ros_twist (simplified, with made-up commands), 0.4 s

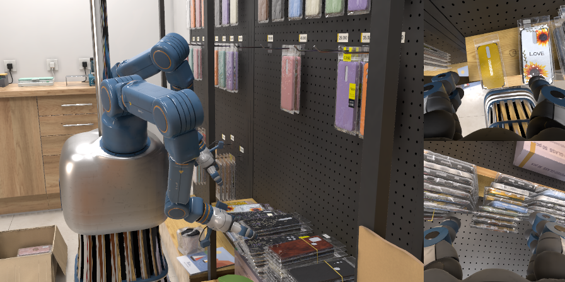R 333 -335 101, 86 9 -50, -17 98 -12, 101, tips 0 -63 116, 16 61 118, -16 62 118. L 368 42 155, 52 2 -85, -9 -99 -8, 103, tips 0 64 116, 15 -62 117, -15 -62 118. Camera -77 -1513 653, 26 94 -22, 96 -27 -1

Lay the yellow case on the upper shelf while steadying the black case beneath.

right_twist: {linear: {x: -0.113, y: -0.009, z: 0.039}, angular: {x: 0.00, y: 0.00, z: 0.00}}
right_gripper: {position: 0.102}
right_thumb: {thumb_x: 0.000, thumb_y: 0.000, thumb_z: 0.000}
right_index: {index_x: 0.000, index_y: 0.000, index_z: 0.000}
right_middle: {middle_x: 0.000, middle_y: 0.000, middle_z: 0.000}
left_twist: {linear: {x: -0.008, y: -0.002, z: 0.002}, angular: {x: 0.00, y: 0.00, z: 0.00}}
left_gripper: {position: 0.103}
left_thumb: {thumb_x: 0.000, thumb_y: 0.000, thumb_z: 0.000}
left_index: {index_x: 0.000, index_y: 0.000, index_z: 0.000}
left_middle: {middle_x: 0.000, middle_y: 0.000, middle_z: 0.000}
